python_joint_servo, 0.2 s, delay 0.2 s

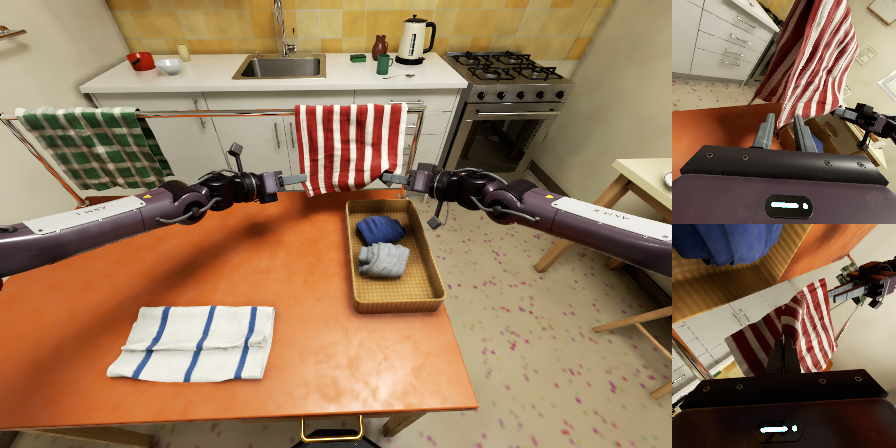R joints 86 54 -105 85 2 20 -63, 692 -135 1006, 59 76 -28, -56 63 54, 2. L joints 85 48 -106 83 4 16 -61, 700 98 997, 59 -76 -27, -55 -63 55, 27. Torso joints 699. Base. Head 0 46. Camera 138 0 1411, 69 0 -72, 0 -100 0
right.servo_j([1.498, 0.934, -1.838, 1.478, 0.029, 0.342, -1.091])
right.gripper.move(0.002)
left.servo_j([1.488, 0.843, -1.856, 1.450, 0.061, 0.277, -1.063])
left.gripper.move(0.027)
torso.move(0.699)
base.move(0.000, 0.000, 0.000)
head.move(0.000, 0.800)

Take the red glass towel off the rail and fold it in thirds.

right.servo_j([1.498, 0.935, -1.837, 1.478, 0.029, 0.343, -1.090])
right.gripper.move(0.000)
left.servo_j([1.489, 0.816, -1.900, 1.390, 0.103, 0.310, -1.218])
left.gripper.move(0.034)
